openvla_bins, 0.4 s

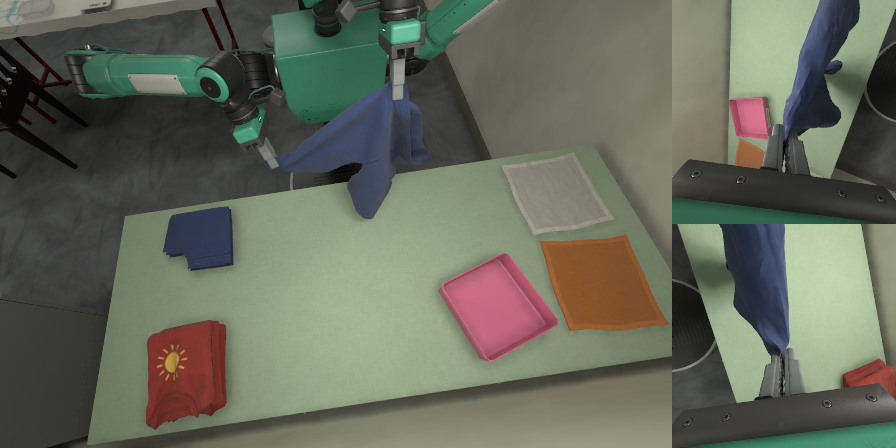R -150 -151 721, 33 63 70, 2 74 -68, 3. L 118 -258 584, 12 73 67, -9 -66 74, 4. Base. Camera 947, -6 -40 -91

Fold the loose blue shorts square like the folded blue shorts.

129 145 158 135 120 129 0 133 150 166 137 125 128 14 128 128 128
